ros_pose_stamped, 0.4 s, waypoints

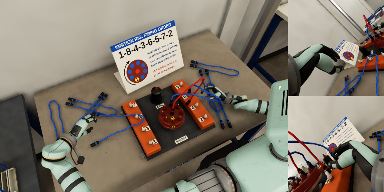R 457 -101 106, 10 99 6, 98 -11 15, 22, tips 13 22 105, 20 57 105, 5 57 105. L 471 487 258, 36 -48 -80, -51 61 -60, 22, tips 12 -22 104, 20 -56 105, 6 -57 105. Base. Camera 5 449 1052, 52 -23 -83, -44 -90 -3
right_pose: {position: {x: 0.4572, y: -0.1014, z: 0.1062}, orientation: {x: -0.472, y: -0.496, z: -0.577, w: 0.445}}
right_gripper: {position: 0.0222}
right_thumb: {thumb_x: 0.0128, thumb_y: 0.0219, thumb_z: 0.1049}
right_index: {index_x: 0.0199, index_y: 0.0566, index_z: 0.1051}
right_middle: {middle_x: 0.0053, middle_y: 0.0568, middle_z: 0.1054}
left_pose: {position: {x: 0.4711, y: 0.4872, z: 0.2577}, orientation: {x: -0.319, y: 0.893, z: -0.304, w: 0.093}}
left_gripper: {position: 0.0222}
left_thumb: {thumb_x: 0.0123, thumb_y: -0.0217, thumb_z: 0.1041}
left_index: {index_x: 0.0200, index_y: -0.0562, index_z: 0.1053}
left_middle: {middle_x: 0.0057, middle_y: -0.0567, middle_z: 0.1054}
base: {forward: 0.0000, left: 0.0000, turn_left: 0.000}

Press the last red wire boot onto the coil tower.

right_pose: {position: {x: 0.4604, y: -0.0946, z: 0.1071}, orientation: {x: -0.469, y: -0.462, z: -0.565, w: 0.497}}
right_gripper: {position: 0.0225}
right_thumb: {thumb_x: 0.0131, thumb_y: 0.0220, thumb_z: 0.1041}
right_index: {index_x: 0.0200, index_y: 0.0560, index_z: 0.1054}
right_middle: {middle_x: 0.0052, middle_y: 0.0575, middle_z: 0.1051}
left_pose: {position: {x: 0.4706, y: 0.4867, z: 0.2577}, orientation: {x: -0.319, y: 0.891, z: -0.310, w: 0.091}}
left_gripper: {position: 0.0228}
left_thumb: {thumb_x: 0.0121, thumb_y: -0.0215, thumb_z: 0.1041}
left_index: {index_x: 0.0199, index_y: -0.0569, index_z: 0.1047}
left_middle: {middle_x: 0.0058, middle_y: -0.0569, middle_z: 0.1047}
base: {forward: 0.0000, left: -0.0003, turn_left: 0.000}
